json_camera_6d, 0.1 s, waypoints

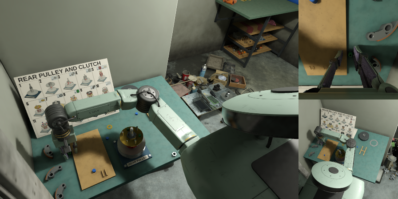R -355 235 891, -7 71 70, -89 27 -36, 31. Base. Camera 1699, 7 -70 -71
{"arm": {"position": [-0.355, 0.235, 0.891], "rotation": [0.446, 0.655, -0.610, -0.892, 0.270, -0.363], "gripper": 0.031}, "base": [0.000, 0.000, 0.000]}

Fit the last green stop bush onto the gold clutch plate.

{"arm": {"position": [-0.358, 0.236, 0.889], "rotation": [0.443, 0.654, -0.613, -0.894, 0.269, -0.359], "gripper": 0.031}, "base": [0.000, 0.000, 0.000]}
